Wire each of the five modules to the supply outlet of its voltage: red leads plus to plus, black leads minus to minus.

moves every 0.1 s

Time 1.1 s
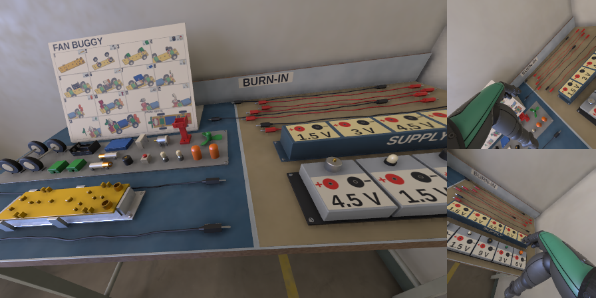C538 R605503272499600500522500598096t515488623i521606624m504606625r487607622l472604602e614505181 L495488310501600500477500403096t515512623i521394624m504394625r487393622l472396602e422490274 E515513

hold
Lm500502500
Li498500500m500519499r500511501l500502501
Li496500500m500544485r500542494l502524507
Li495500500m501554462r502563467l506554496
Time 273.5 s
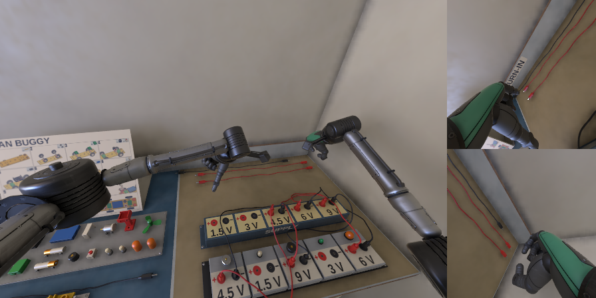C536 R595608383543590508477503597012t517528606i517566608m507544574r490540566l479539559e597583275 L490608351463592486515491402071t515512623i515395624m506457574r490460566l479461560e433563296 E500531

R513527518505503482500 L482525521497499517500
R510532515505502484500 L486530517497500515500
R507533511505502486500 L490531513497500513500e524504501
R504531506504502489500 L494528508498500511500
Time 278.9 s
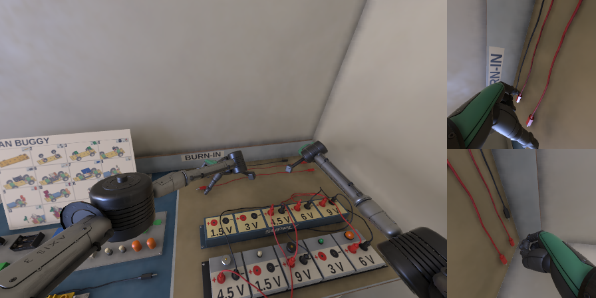C536 R600626391566574513481500598000t524578595i521583625m506544574r490540566l479539559e588587278 L481635367441578481518490402072t515512623i515394623m506457574r490460566l479461560e456569294 E500531

L501499488
L501493494e493495503
L499486502e497490504
L498477512
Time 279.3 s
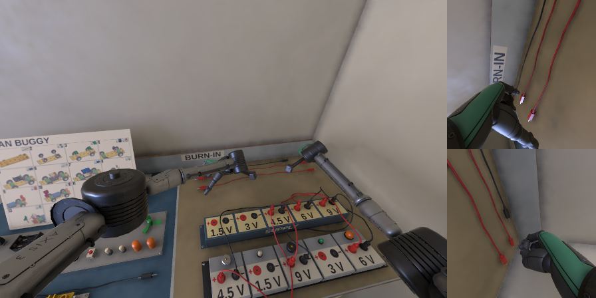C536 R600626391566574513481500598000t524578595i521583625m506544574r490540566l479539559e588587278 L481632365441578481518490402071t515512623i515394624m506457574r490460566l479461560e453568295 E500531

L497475518
L498482515
L499492507
hold
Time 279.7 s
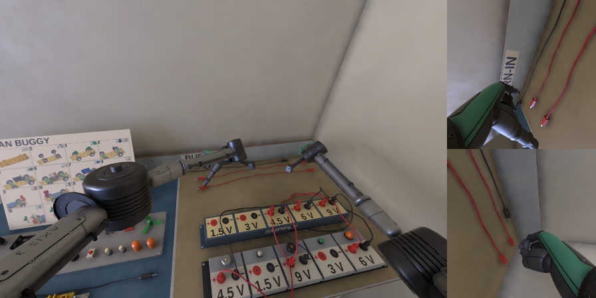C536 R600627391566574513481500598000t524578595i521583625m506544574r490540566l479539559e588587278 L480626370441578480518489402071t515512623i515394624m506457574r490460566l479461560e455564296 E500531

hold
hold
Re504495501
Re509490502
Re512486503
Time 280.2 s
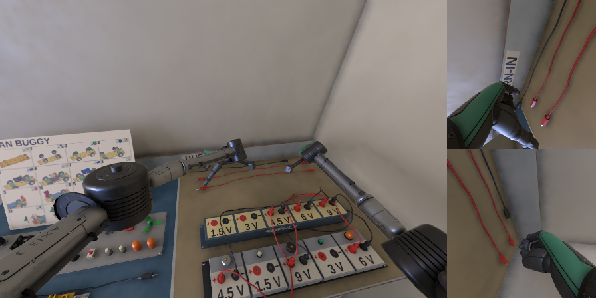C536 R600627391566574513481500598000t524578595i521583625m506544574r490540566l479539559e590585278 L480626370441578481518490402071t515512623i515394624m506457574r490460566l479461560e455564296 E500531

Re512486503
Re512485503
Re510487503
hold
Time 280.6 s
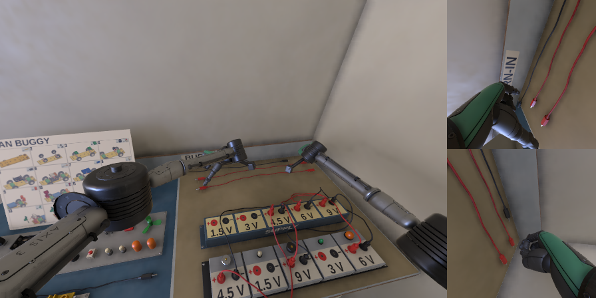C536 R600627391566574513481500598000t524578595i521583625m506544574r490540566l479539559e594579280 L480626370441578481518489402071t515512623i515394624m506457574r490460566l479461560e455564296 E500531

hold
hold
R500499499t500504494i499493500 L500498500
R500494499499500502500t496476509i494501490 L500494499500500499500t500494502i500506502
R501487500498500503500t493450511i495495482 L499488498500499498500t500489502i500511502
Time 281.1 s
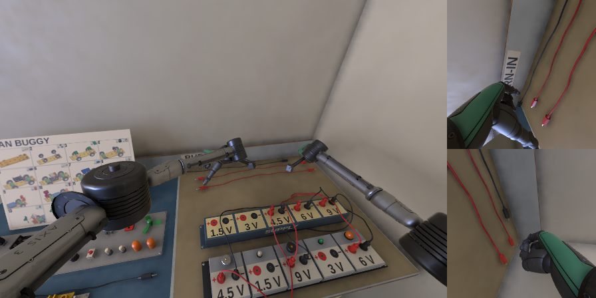C536 R600626391565575513481500598000t523573596i519580623m506544574r490540566l479539559e595578280 L480625370441579481518489402069t515511623i515396624m506457574r490460566l479461560e454564296 E500531

R501480500498500503500i497496485 L499482498500499497500t500489501i500512501
R501477500498500503500i500492492 L498479497501499497500t500490499i500511496
R502472500497500504500i501491498 L498473496501499496500t500492495i500510491
R503467501496500505500i501495500 L497469494500498495500t500490490i501511484
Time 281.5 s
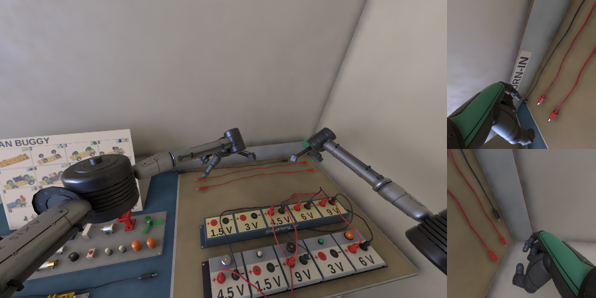C536 R600615391561579509481503598014t517528606i517570607m506544574r490540566l479539559e597575280 L480615369446582481519490402043t515494622i515416619m506457574r490460566l479461560e448561297 E500531

R505468501495501508500t500499500i500495500 L495471490500497493500t500488483i501510486
R506479500493501511500t500502500i500499500 L494482486500496491500t501490487i501510492
R507506500493500511500t501508498i501495498m500500498r500501498l500500499 L493507487500496491500t501489492i501510498e476505497
R505532501494500510500t500500499i500498500m499500500r501500500l500500501 L495533489500497492500t501490498i501505500e483515495
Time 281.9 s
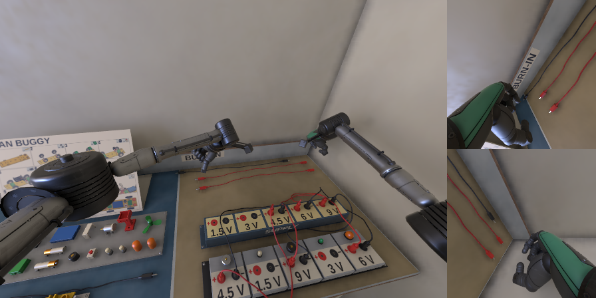C536 R602612391550587502480509598008t517532605i518566607m506544573r490540565l479539559e597570284 L478612364457588479522488403022t517480607i517430608m506457574r490460566l479461560e438560298 E500531

R503544501495500508500t501503498i501493498m500500498r500500499l500500499 L497545493500498494500t501490499i501505500e491520494
R502540501497500505500t500495501i500501501m500500501r500500501l500500501 L498542496500499496500t499500499i500503499e496518494
R502532500498500503500t500497501 L499533498500499497500t500494497i502511495m500500498r500499498l500499498
R501527498499500503500 L499526497500499497500t500502500i500502500m500499500r500500501l501500500
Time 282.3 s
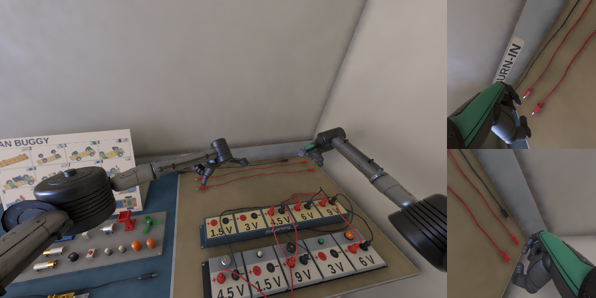C536 R603628391543590497480513597011t518528606i518566607m506544574r490540566l478539560e591573285 L477628362462590478524487404010t517473605i518438605m506457573r490460565l479461559e436567295 E500531

R501521499t500499501 L500520498t501499501r500500501
R500517500 L500517499t501497499i500503500r499500500l501500500
R500510500 L500511500t501487495i502512494m500500497r500500497l500500498
R500504500 Lt500499500i500499500m500500501r500500501l499500500
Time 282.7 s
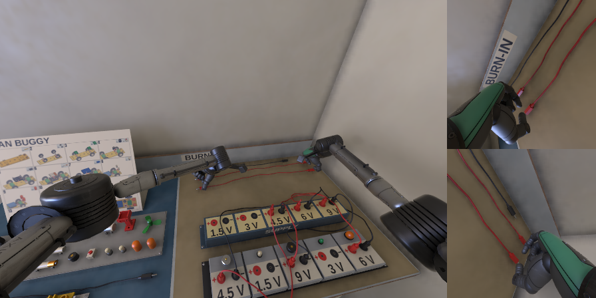C536 R603634391542591497480513597012t518528607i518566608m506544574r490540566l478539560e589574286 L477634362464591478524487404001t518466603i519443604m507456572r490460564l479461558e437570294 E500531

R500500500500500500500 Lt500504502i499493503r500500501l500500501
Lm500500502
hold
hold
R500505500 L499505500
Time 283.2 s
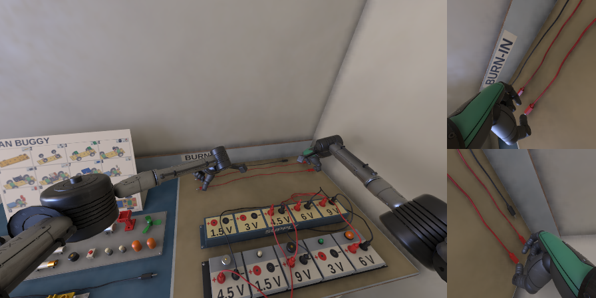C536 R603634391542591497480513597012t518528607i518566608m506544574r490540566l478539560e589574286 L477634362464591478524487404012t518472606i518434608m507456574r490460566l479461559e437570294 E500531

R501510500 L498510499
R500513499 L498513498
R500511500 L499512499
R499509500 L501509500
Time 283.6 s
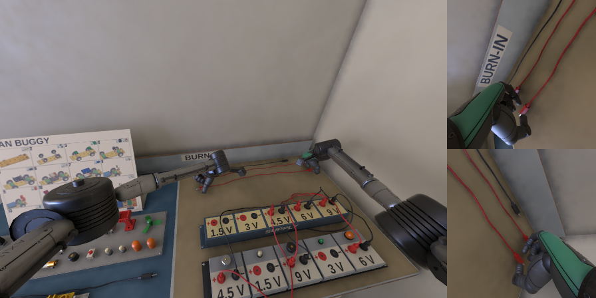C536 R603639391542591497480513597012t518528607i518567608m506544574r490540566l478539560e587575287 L477639362464591478524486404012t518472606i518434608m507456574r490460566l479461559e437572293 E500531

R498505500 L502505501
L501502501
R500501499
hold
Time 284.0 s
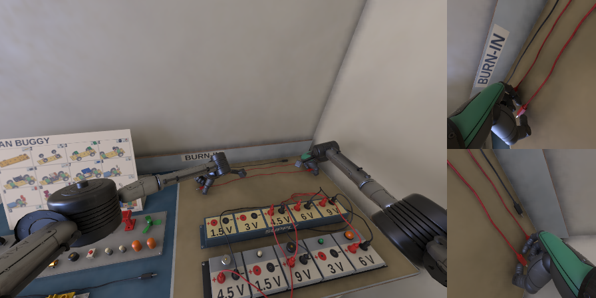C536 R602640391542591497479513597012t518528607i518567608m506544574r490540566l478539560e586575287 L477640362464591478524487404012t518472606i518435607m507456574r490460566l479461559e438573293 E500531

hold
Rt500503500i500497500 Lt500498500i500502500
Rt500505500i500495500 Lt500495500i501504500
hold
Ri501495500 Li501505500
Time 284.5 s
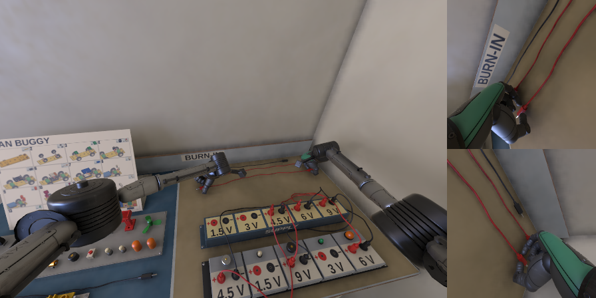C536 R603640391542591497480513597006t518532607i518563608m506544574r490540566l478539560e586575287 L477640362464591479524487404007t518468606i518437607m507456574r490460566l479461559e438572293 E500531

Ri501495500 Lt500498500i500504500
Rt500501500i501495500 Li500504500
Rt500502500i500495500 Lt500498500i500504500
Ri500497500 L500500499t500497500i501504500
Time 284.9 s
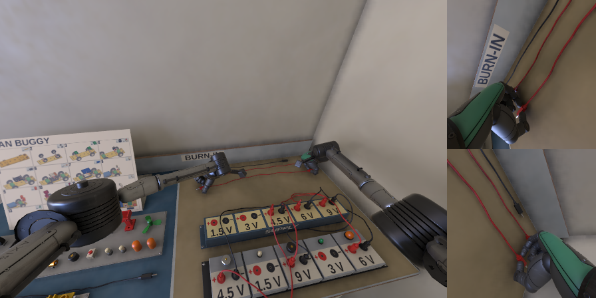C536 R603640391542591497480513597002t517533607i519558608m506544574r490540566l478539560e586575287 L477640362464591479524487404002t518466606i518441608m507456574r490460566l479461559e438572293 E500531

Rt500501498i500498498l501500499 Lt500501500i500500501
Rt501504497i501496497m500500497r500500497l501500497 Lt500499498i500502498m500500499l500500499
Lt500497498i500503498m500500497r500500497l500500497
Rt501506498i501495498m500500497r500500497l501500497 Lt500497499
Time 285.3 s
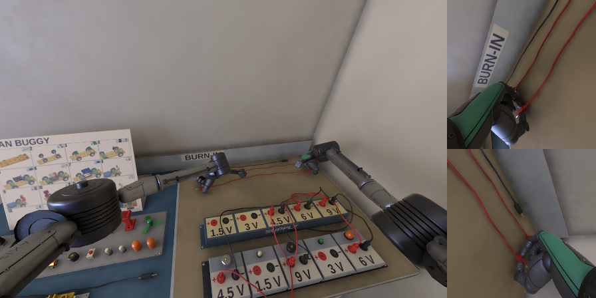C536 R603640391542591497480513597002t518533606i519557607m506544572r490540564l479539558e586575287 L477640362464591478524487404002t518466606i518442607m507456574r490460566l479461559e438573293 E500531

Rt500503499i500497499m500500497r500500497l501500497 Lt501496499i501504499m500500497r500500497l501500497
Rm500500497 Lm500500497r500500497
Rt500504498m500500497r500500497l500501498 Lt500497499m500500497l501499498
Rm500500497r500501498 L500500500t500496498m500500497r500500497l500499498
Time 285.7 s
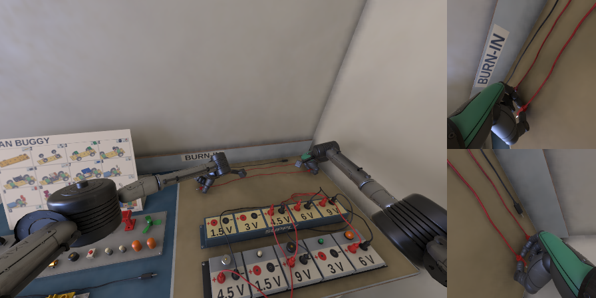C536 R603640391542591497480513597002t518533607i518557608m506544569r490540561l479539555e586575287 L477640362464591478524487404002t518466606i519442608m507456569r490460561l479461555e438573293 E500531

R500500500500500499500 L500500500500501502500t500495498i500504498m500500497l500500498
R499500500501499493500m500501498r500501499l500501499 L501500500499501507500t500496498m500500497r500499497l500500498
R499501500503498486500 L501500501498502514500t500497499i500503499m500500497l500499499
R499501500505497483500 L502500501499502518500
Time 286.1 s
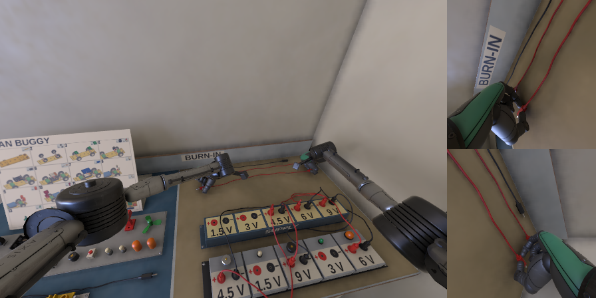C536 R603640391548588498480513597002t517534606i518557608m506544566r490541559l479541553e587577286 L477640362458588478524487404002t517466606i518442608m507456566r490460558l479460553e443572294 E500531

R498502499507498482500i501496498r499501499 L502500501500502519500t501496498r499498500
R498502499508498482500t501504498i501495498m500500499l500500499 L502500500500502519500
R498502499509498483500t501505497i501495497r500501498l500501499e504507493 L502500500501502519500i501504498m500499500r500499499l500500499
R498502499510499483500t501506497i501494497m500500498r500501498l500501499 L502500501503501520500t501495498m500499499r500499499l500499499
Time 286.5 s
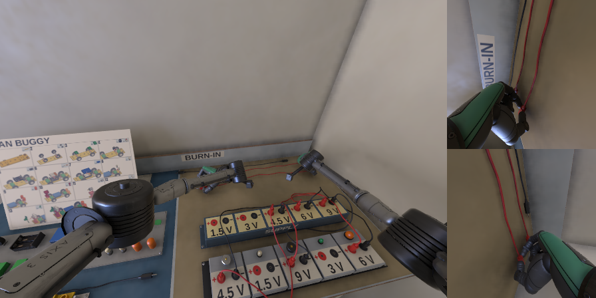C536 R603640392569571510479507598002t517534606i519557608m506545564r490542558l478541552e589581283 L477640362433571478524493403002t517466606i518442608m507456564r490458558l478459552e458573293 E500531

R498502499510499484500t501507497i501493497l500501499 L502500501504501519500t501494497i501505497
R498503500507500490500t501508496i501493496 L502500500503501512500t501493497i501506497r500499499
R499502500503500496500 Li501507496l500500499
L499500501500500501500
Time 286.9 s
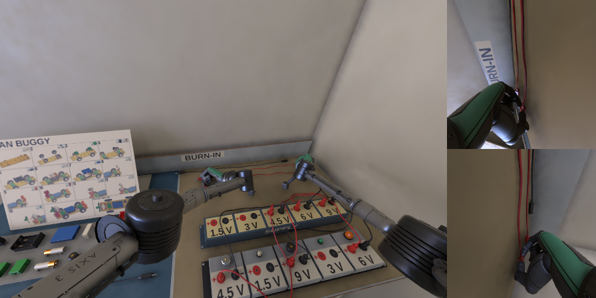C536 R603640392579559517480500598002t517534606i518557608m506545563r490543556l478542551e588583281 L477640362422559481524500403002t518466606i518443608m507455563r490457557l478458552e470574288 E500531

Lt501494498i501505498m500500499
Lt500496499i500503499
Rt502510495i502491494 Lt500495498i501504498m500500501r500501501l501500501
R499499501t503517491i503485490m500500501l501499500 L500499500t501492496i502508496
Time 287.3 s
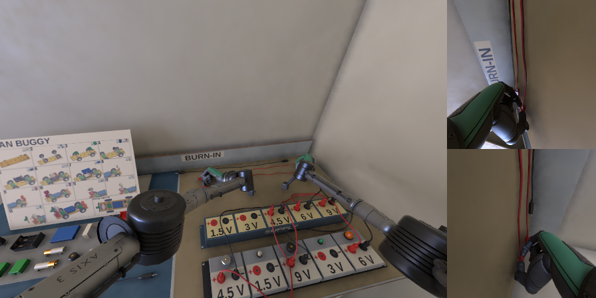C536 R603640392579559517479500598002t517534606i518557608m506545563r490543556l478542551e588583281 L477640362421559481524500403001t518465606i518442608m507455563r490457556l478458551e471574288 E500531

R498497501t503518490i504483489r500500501 L501497500t501489494i502510494
R498494500t504520489i504482488 L502494500r500500499
R498490500t502518490i503483489m500500499r500500499 L502490500i502510494m500500499
R498486499t502514492i503487492r500501498l500501499 L502486500r500499499l500500499
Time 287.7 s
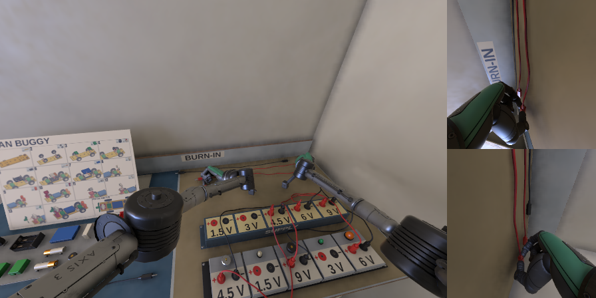C536 R602638391579559517479500598001t518534607i519557608m506545564r490543557l479541551e589583280 L478637362421559481523500403001t518465606i519443608m507455564r490458557l478458552e469573289 E500531

R497484499t501511494i502489494 L502485500
R498488499 L502489500
L501494500
hold
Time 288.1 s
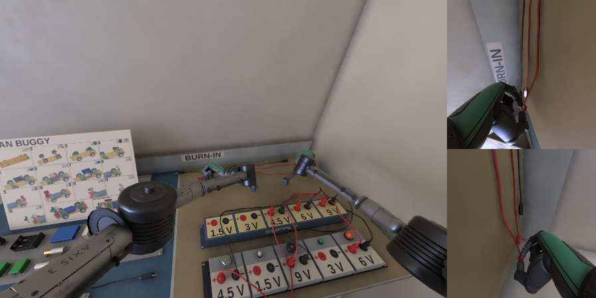C536 R601633391579559517479500598001t517534607i518557608m506545563r490543555l478542550e591582280 L478633362421559481523500403001t518465606i521443608m507455563r490457556l478458551e467572291 E500531

hold
hold
L500508500
L500515500
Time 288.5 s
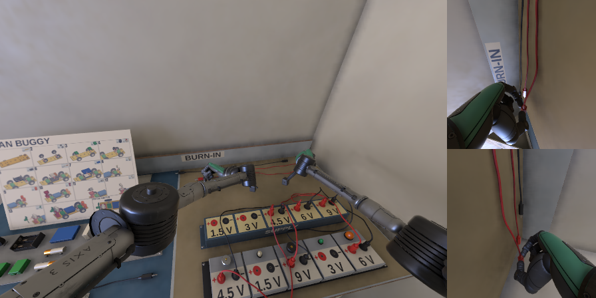C536 R602633391579559517479500598001t517534607i518557608m506545563r490543555l478542550e591582280 L478634363421559481524500403001t518465606i521443608m507455563r490457556l478458551e468572290 E500531

L500516500
L500511500
L500506500
hold
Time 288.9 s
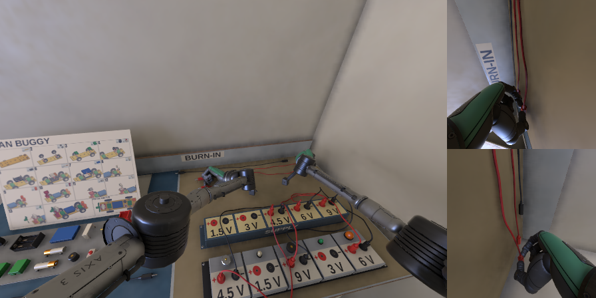C536 R601633391579559517479500598001t517534607i518557608m506545563r490543555l478542550e591582280 L478639363421559481524500403001t518465606i521443608m507455563r490457556l478458551e474574287 E500531

hold
hold
Lt502492496i500509495
Lt501497499i500503499
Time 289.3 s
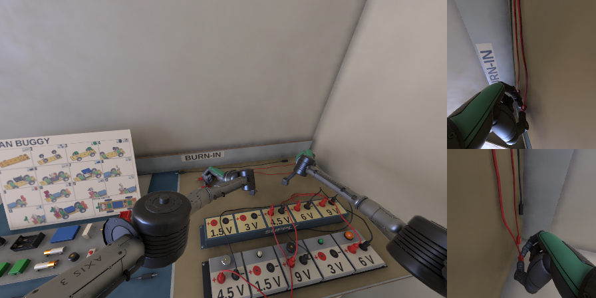C536 R601633391579559517479500598001t517534607i519557608m506545563r490543555l478542550e591582280 L478639363421559481524500403001t518465606i520443608m507455563r490457556l478458551e474574287 E500531

Lt500501500i500499500
Li500498500
Lt500502500i500498500
Lt500503501i500497500
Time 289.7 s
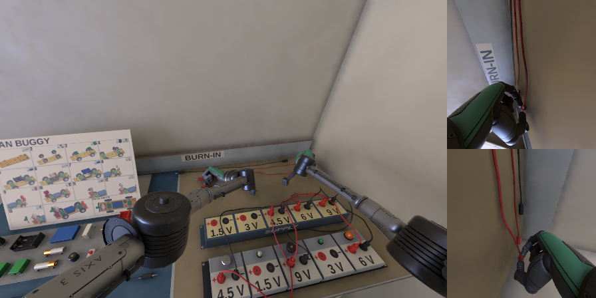C536 R601633391579559517479500598001t517534607i519557608m506545563r490543555l478542550e591582280 L478639363421559481524500403003t517466606i520441608m507455563r490457556l478458551e474574287 E500531

R500499500 L500500499t500506500i500494500m500500502r500501501l500501501
Li499494500m500501505r500500503
Li498496500m500502507r500501504l501502505
L500500500m500501507l501501504
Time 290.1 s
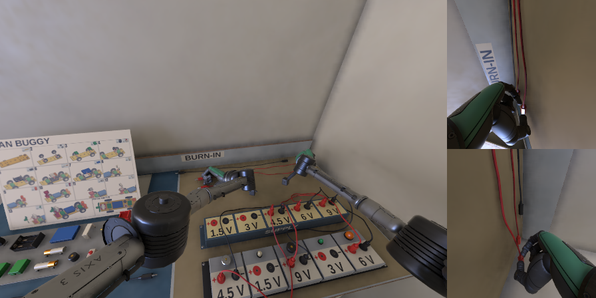C536 R601633391579559517479500598001t517534607i519557608m506545563r490543555l478542550e591582280 L478639362421559481524500403011t517472606i519434608m507457569r490458560l479460554e474574287 E500531

Li498499499m500500506r500503504
Lr500502504l500500502
L500499500r500501505
L500495500r500500502l500500502
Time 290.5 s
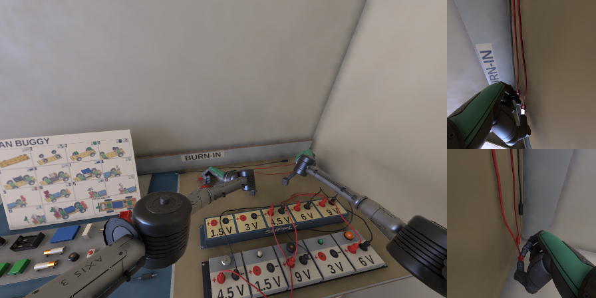C536 R601633391579559517479500598001t517534607i519557608m506545563r490543555l478542550e591582280 L478639362421559481524500403012t517472606i517434607m507457574r490460565l478460557e474574287 E500531

L499490500500500499500r500500502l500500502
L498490500500500495500
L498493499500500491500l500500501
L498495498499500487500
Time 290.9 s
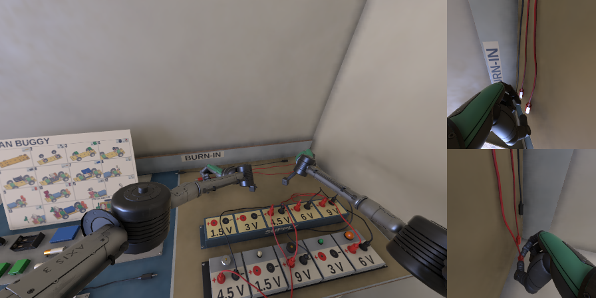C536 R602633391579559517479500598001t517534607i519557608m506545563r490543555l478542550e591582280 L478636362426565481523498403012t517472606i517434607m507456574r490460566l478460559e464573291 E500531

L498495499499500484500l501500501
L497495499499499483500
L497495499499499482500
L498496499499500482500
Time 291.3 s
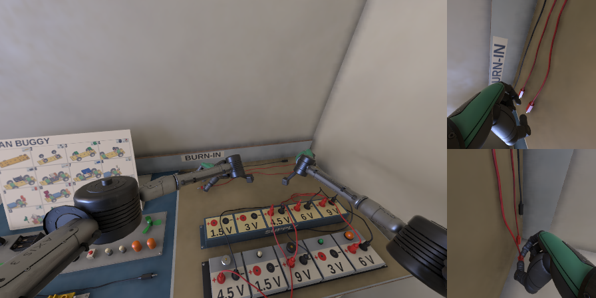C536 R601633391579559517479500598001t517534607i519557608m506545563r490543555l478542550e591582280 L478634362444581481522492403012t517472606i517434607m507456574r490460566l479460559e449571294 E500531

L498497499499500483500
L499499499499500485500
L499500500499500488500
L500500500499500492500
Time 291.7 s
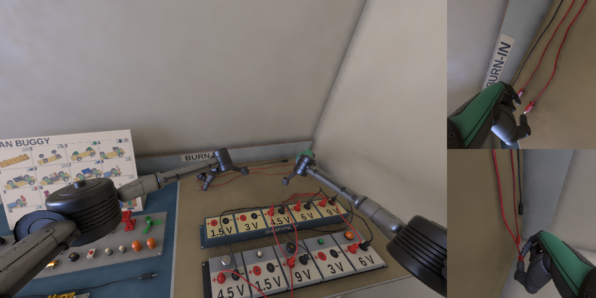C536 R602633391579559517479500598001t517534607i519557608m506545563r490543555l478542550e591582280 L478634362461590480520487403012t517472606i517434607m507456574r490460566l479460559e438572293 E500531

L500500500
hold
hold
hold
L499505502
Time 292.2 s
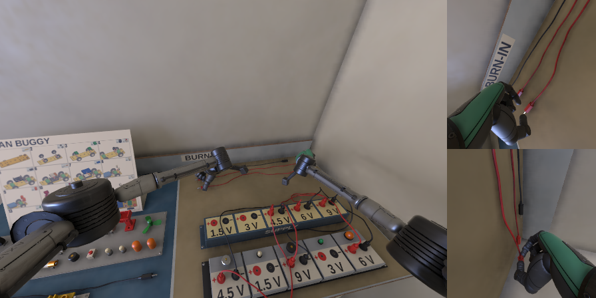C536 R601633391579559517479500598001t517534607i519557608m506545563r490543555l478542550e591582280 L478634362462590480520487403012t517472606i517434607m507456574r490460566l479460559e437572293 E500531

L499511503500501500500
L500514502
L500513501
L501509501
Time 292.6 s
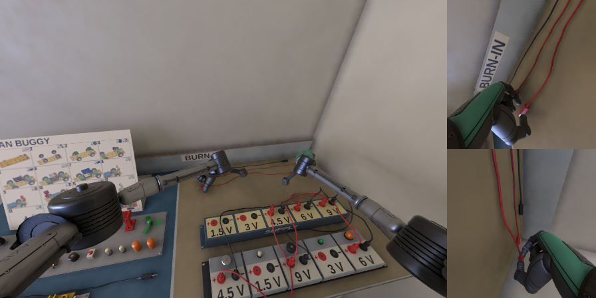C536 R601633391579559517479500598001t517534607i519557608m506545563r490543555l478542550e591582280 L478638363462590480519487403012t517472606i517434607m507456574r490460566l479460559e439574292 E500531

L502505501
L502502500
hold
Li500500501
